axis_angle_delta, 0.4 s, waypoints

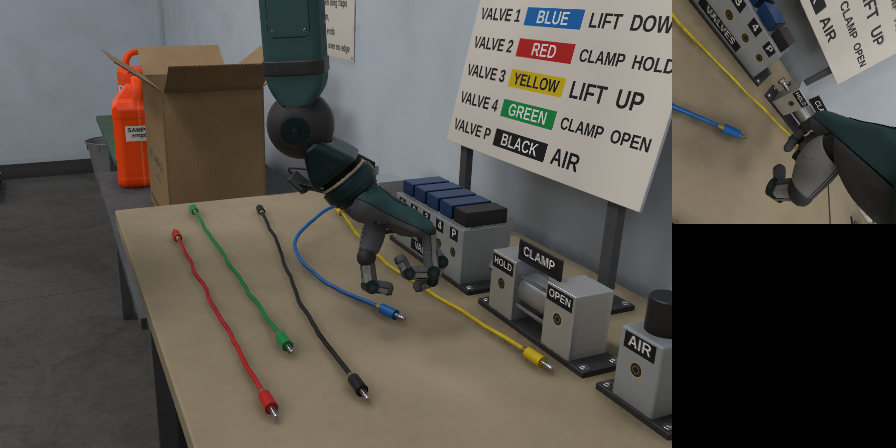R 524 -239 59, -3 -28 -96, 99 -11 0, 13, tips 17 27 107, 17 67 108, 6 44 74. Base. Camera 187 -928 406, 32 89 -32, 94 -34 1

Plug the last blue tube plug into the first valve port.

position: 0.6 5.2 -0.8; rotation: -0.48 0.01 0.87 16.5; gripper: 1.3; thumb: 0.0 0.0 0.0; index: 0.0 0.0 0.0; middle: 0.0 0.0 0.0
base: 0.0 0.0 0.0
